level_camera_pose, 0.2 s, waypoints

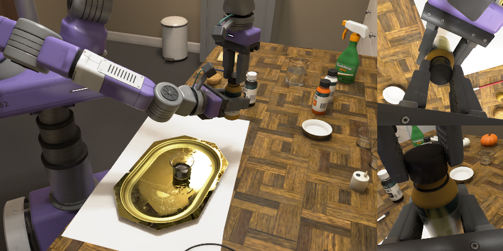R 126 450 773, 82 25 50, 52 0 -85, 46. L 112 377 765, 0 100 0, -70 0 71, 29. Camera 1361, 0 57 82, 100 0 0
R532613443582525550552500415046 L528594441500600500430500571029

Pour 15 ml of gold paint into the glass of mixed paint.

R532613443582525550552500415040 L528594441500600500406500535000
